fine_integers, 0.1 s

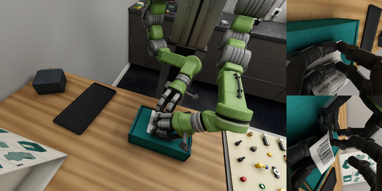R 547 -40 997, 87 -26 -41, 40 -11 91, 44, tips 18 -30 147, 18 30 147, -18 30 147, -18 -30 147. L 608 -46 971, 1 -72 -70, -1 -70 72, 0, tips 18 10 145, 18 -3 143, -18 -3 143, -18 10 146. Base. Camera 879 -53 1427, -67 -15 -73, -30 95 9
54683,-4025,99652,16691,12552,8026,4383,1824,-2999,14703,1842,2983,14679,-1842,2957,14688,-1842,-3005,14696,60847,-4642,97092,23436,-112,146,0,1824,1031,14500,1842,-256,14311,-1842,-261,14273,-1842,1000,14616,0,0,0

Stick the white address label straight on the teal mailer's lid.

54674,-3966,99116,16732,12496,8070,4388,1824,-3008,14700,1842,3025,14705,-1842,2968,14682,-1842,-4204,14696,60617,-4681,96209,23387,-54,-11,0,1823,894,14450,1842,-695,14506,-1842,-659,14446,-1842,602,14435,4,4,-4
